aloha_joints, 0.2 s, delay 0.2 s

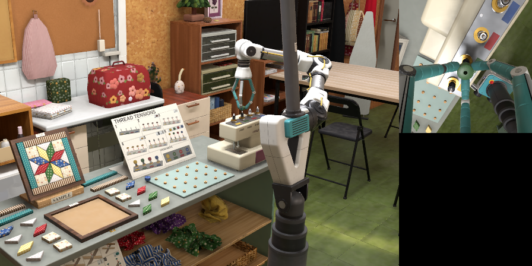R joints 140 61 -103 117 119 -102 -122, 499 -291 1055, -1 0 -100, -100 2 1, 21, tips 0 -17 199, 15 9 199, -14 8 199. Torso joints 237. Base. Camera -963 1561 1717, 65 -69 -32, -72 -69 1
[2.441, 1.061, -1.798, 2.042, 2.070, -1.782, -2.133, 0.12, 0.000, -0.017, 0.199, 0.015, 0.009, 0.199, -0.014, 0.008, 0.199, 0.237, 0.000, 0.000, 0.000]

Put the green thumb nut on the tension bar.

[2.426, 1.072, -1.802, 2.062, 2.054, -1.767, -2.129, 0.04, 0.000, -0.004, 0.195, -0.003, -0.002, 0.192, 0.003, -0.001, 0.192, 0.237, 0.000, 0.000, 0.000]
